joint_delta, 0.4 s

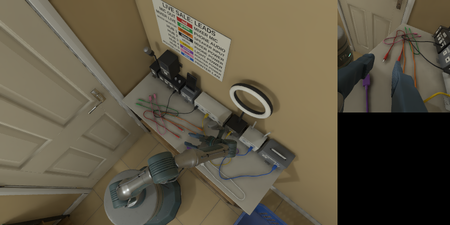R joints 43 39 89 41 98 38, 482 -195 911, 2 87 -50, 100 -4 -3, 45. Torso joints 20. Base. Camera 227 -357 2046, 27 28 -92, 45 -88 -14

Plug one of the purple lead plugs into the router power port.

R543536523635490437495 B500500500
